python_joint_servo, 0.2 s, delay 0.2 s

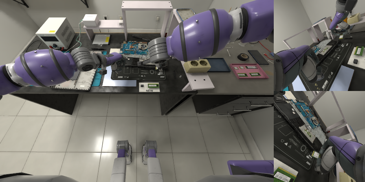R joints 128 28 -123 110 48 -80 90, 528 -140 91, -4 -37 -93, 100 -6 -2, 24, tips 17 31 106, 18 61 108, 3 79 118, -14 70 111. L joints 91 54 -84 110 47 -30 39, 528 83 80, 10 -27 -96, -80 54 -24, 5, tips 17 -32 106, 18 -62 107, 7 -43 74, -10 -40 66. Torso joints 381. Base. Head 0 63. Camera 165 0 500, 45 0 -89, 0 -100 0
right.servo_j([2.230, 0.487, -2.149, 1.912, 0.840, -1.389, 1.576])
right.gripper.move(0.024)
right.move_thumb(0.017, 0.031, 0.106)
right.move_index(0.018, 0.061, 0.108)
right.move_middle(0.003, 0.079, 0.118)
right.move_ring(-0.014, 0.070, 0.111)
left.servo_j([1.581, 0.935, -1.464, 1.912, 0.816, -0.523, 0.674])
left.gripper.move(0.005)
left.move_thumb(0.017, -0.032, 0.106)
left.move_index(0.018, -0.062, 0.107)
left.move_middle(0.007, -0.043, 0.074)
left.move_ring(-0.010, -0.040, 0.066)
torso.move(0.381)
base.move(0.000, 0.000, 0.000)
head.move(-0.001, 1.099)

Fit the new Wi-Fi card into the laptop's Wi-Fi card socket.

right.gripper.move(0.006)
right.move_thumb(0.018, 0.033, 0.105)
right.move_index(0.019, 0.058, 0.106)
right.move_middle(0.004, 0.071, 0.120)
right.move_ring(-0.013, 0.062, 0.112)
left.move_thumb(0.017, -0.033, 0.105)
left.move_middle(0.006, -0.043, 0.073)
left.move_ring(-0.010, -0.040, 0.067)
head.move(-0.002, 1.097)
